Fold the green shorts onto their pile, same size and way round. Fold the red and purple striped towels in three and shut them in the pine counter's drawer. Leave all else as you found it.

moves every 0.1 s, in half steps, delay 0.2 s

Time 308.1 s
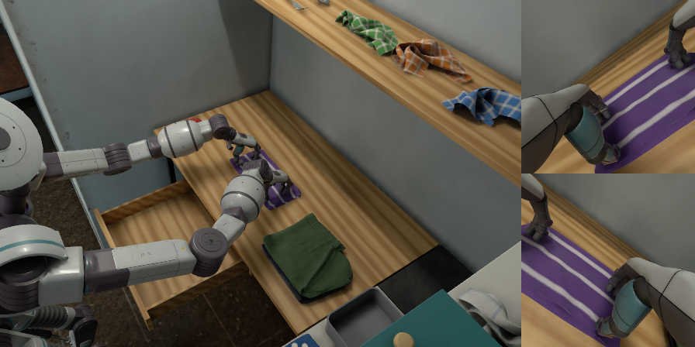C545 R524838564500600500580500560062t521517653i530599654m506599655e470767438 L493839613499600500412499452062t521483653i530401654m506401654e363794563

R500508500 L500508500
R500508500 L500508500
R500508500m500501500 L500508500
L501508502
R500510500 L501510502
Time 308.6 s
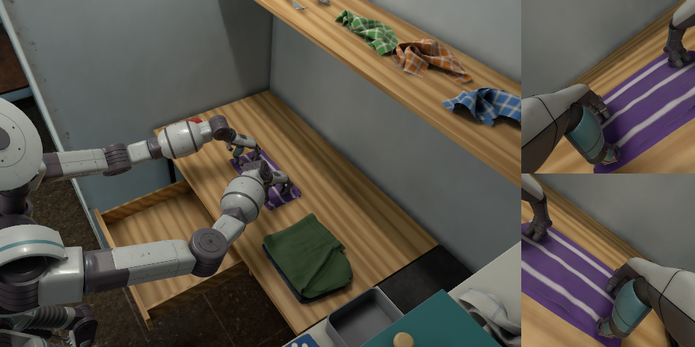C545 R524839564500600500580500560062t521517653i530599654m506599654e470768438 L493841612499600500412499452062t521483653i530401654m506401654e363795563

hold
L500510500
Lm500499500
L501512502
Rm501501501
L501510502i501500501
Rt499499500 Lm500499501
hold
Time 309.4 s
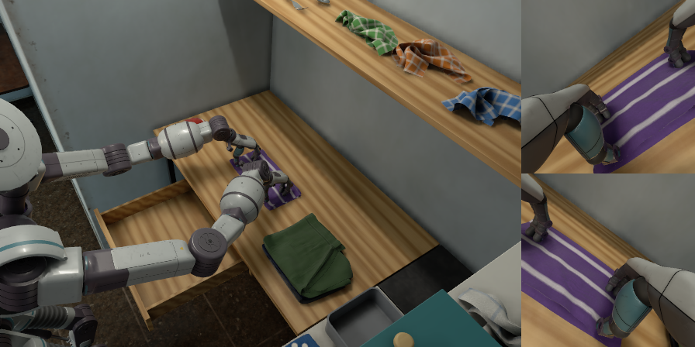C545 R524839564500600500580500560062t522517653i530599654m506599654e470768438 L493841613499600500412499452062t521483653i530401655m506401654e363795563

Li500499500
hold
Rm500501501
Rt500501500 Lt500499500i500501500m500501500
Rt500509500i500494500m500497500 Lt501491499i500506499m500503499
Rt501518498i500489499m500494499 Lt501483498i500511499m500506499
Rt501523496i500486498m500492498 Lt502478497i500514498m500508499
Rt502524495i500485497m500490498 Lt502477496i500516498m500509499
Rt501511498i500491499m500493500 Lt501487498i500511498m500508499
R500508500t500501501i500497500m500495501 Lt499498500i500505500m500505500
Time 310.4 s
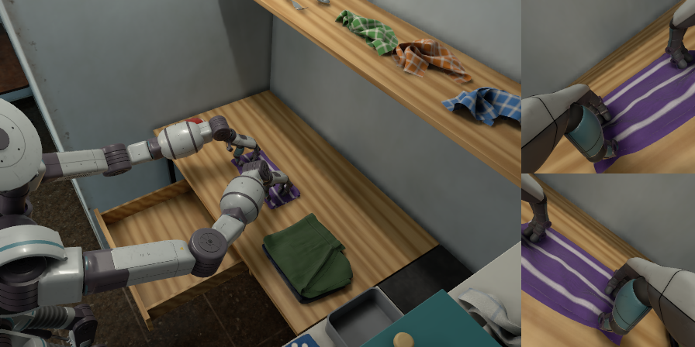C545 R524839564500600500580500560039t522532652i530589654m506594653e470768438 L493841613500600500412500452040t522469652i530410654m506407654e363795563

Rt499495502i500501501 L497508500t499504502i500501501m500504501
Rt499494502 L498510501t499505502i500499501
R500510500i500502501m500498501 Lt499505502
R500512500t499495502 Lm500502500
Rt499495502 Lt499504501i500499501
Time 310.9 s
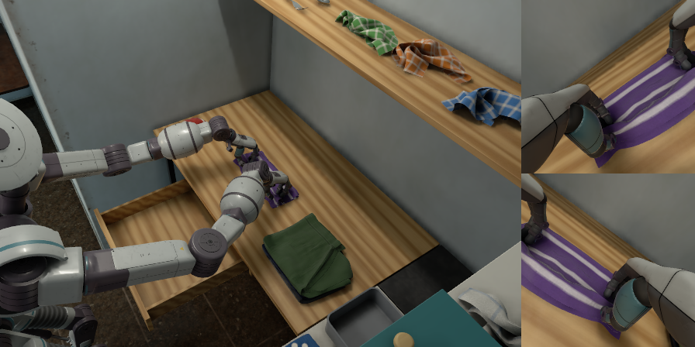C545 R524840564500600500580500560025t522539651i530582653m506587653e470768438 L493841613500600500412500452024t522461651i530419653m506415654e363795563

Rt499495502i500502501m500500501 Li500498501
Rt499492502i500503501m500501501 Lt499507501i500495501m500498501
R500512500t499490501i500505500m500503500 Lt499509501i500492501m500495501
R500512500t500489501i500505500m500503500 Lt500510501i500492501
Rt500490501i500505501m500504501 Lt500509501i500492500m500495500
R500510500t500490501 Lt500507501i500494500m500496500
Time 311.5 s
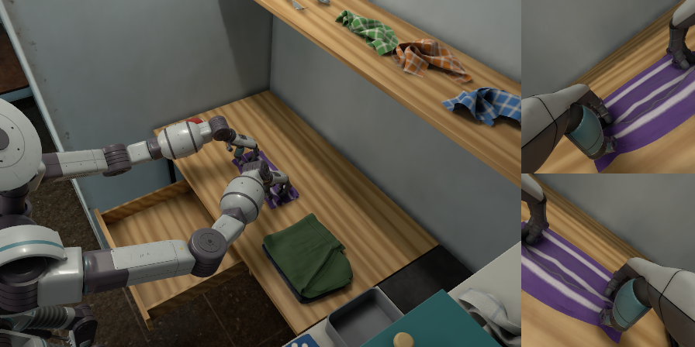C545 R524839564500600500580500560033t521534652i530587654m506587654e470768438 L493841612500600500412500452033t521468652i530415654m506414654e363795563

Rt500491501m499503501 Lt500506501i500495501
Rt500493501i500501500 L500512500i500496501m500497501
Rt500502500i500497499m499500500 Lt500500501i500501500m500502500
Rt501510499i500493499m500497500 Lt500494500i500502500m500501500
Rt501518497i500489498m501495499 Lt501484497i500509498m500504499
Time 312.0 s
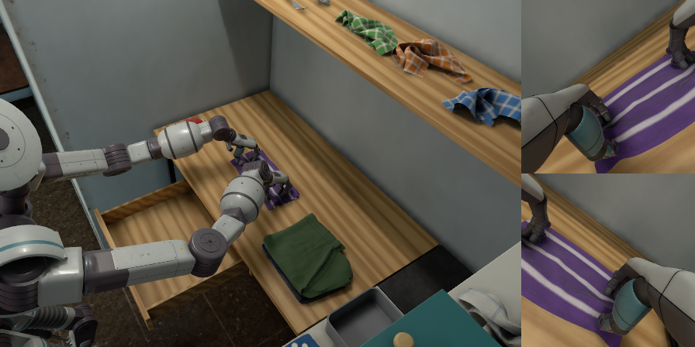C545 R524839564500600500580500560044t521525653i530590655m505590654e470768438 L493841612500600500412500452044t521474653i530409655m506409654e363795563

Rt502523495i500487497m501493498 L501512502t502474494i500515497m500508498
Rt502523493i500486496m500491497 Lt503472491i500518495m500510497
R501510502t501513496i500491498m500493499 Lt502481494i500514497m500509498
Rt500501500i500498500m500497500 Lt500493499i500505500m500505500
Rt499495503i500502502m500499502 L498506501t499503502i500500501m500501501
